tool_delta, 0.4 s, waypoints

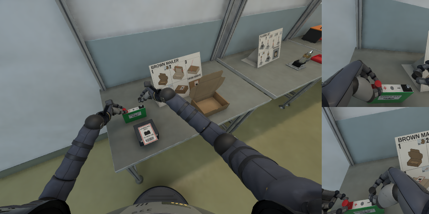R -119 507 488, -71 71 -1, -2 0 100, 7, tips 16 31 125, 16 61 125, 7 44 65, -10 43 58, -22 41 52. L -225 556 444, 56 71 43, 60 0 -80, 8, tips 16 -29 125, 16 -59 125, 7 -45 65, -10 -43 58, -21 -41 52. Base. Head 0 50. Camera 1501, 0 77 64, 100 0 0

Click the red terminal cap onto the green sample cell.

R500500500500500500493t501507498i501493498m500500500r500500500l500500500 L492501508500500500492t501493499i501507498m500500500r500500499l500499499 B500500500
